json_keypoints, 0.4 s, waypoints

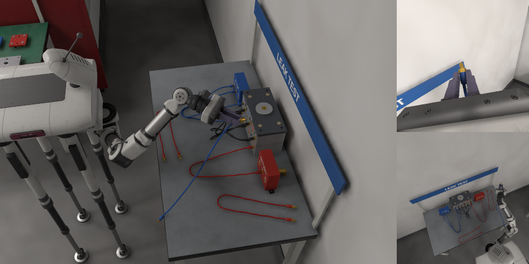R 782 -386 624, 81 -56 -15, -57 -82 1, 16. Base. Camera 513 -1250 1621, 9 64 -76, 99 -16 -2
{"arm": {"points": [684.5, -318.7, 641.8, 792.4, -371.4, 624.0, 772.1, -400.9, 624.3]}, "base": [0.0, 0.0, 0.000]}

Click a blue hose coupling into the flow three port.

{"arm": {"points": [694.2, -256.5, 669.1, 808.6, -294.1, 668.4, 800.8, -312.5, 668.4]}}
